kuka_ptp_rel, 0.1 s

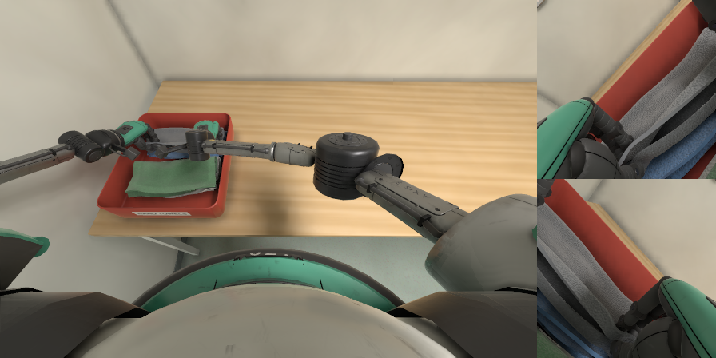R joints 63 -13 -93 58 9 -62 78, 525 212 855, 27 0 -96, 93 25 26, 4, tips 16 32 125, 21 51 126, 3 49 126, -13 47 121, -28 49 110. L joints 45 78 -72 93 52 -9 24, 523 408 857, 29 0 -96, -93 25 -28, 6, tips 17 -30 125, 22 -50 126, 4 -52 126, -13 -48 122, -27 -49 109. Torso joints 316. Base. Head 0 57. Camera 93 0 1355, 49 0 -87, 0 -100 0

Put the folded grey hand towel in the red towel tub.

R: PTP_REL {A1 0.08, A2 0.22, A3 0.05, A4 0.36, A5 0.06, A6 -0.14, A7 -0.05}
R: GRIP(3.5)
R: SET_thumb({thumb_x -1.0, thumb_y -13.0, thumb_z 3.0})
R: SET_index({index_x 1.0, index_y 15.0, index_z 4.0})
R: SET_middle({middle_x -1.0, middle_y 13.0, middle_z 2.0})
R: SET_ring({ring_x -1.0, ring_y 9.0, ring_z 1.0})
R: SET_little({little_x -3.0, little_y 10.0, little_z 2.0})
L: PTP_REL {A1 0.06, A2 0.06, A3 0.02, A4 0.11, A5 0.05, A6 -0.09, A7 -0.02}
L: GRIP(7.2)
L: SET_thumb({thumb_x -1.0, thumb_y 12.0, thumb_z 2.0})
L: SET_index({index_x 1.0, index_y -14.0, index_z 3.0})
L: SET_middle({middle_x 0.0, middle_y -12.0, middle_z 1.0})
L: SET_ring({ring_x 0.0, ring_y -8.0, ring_z 1.0})
L: SET_little({little_x -3.0, little_y -12.0, little_z 1.0})
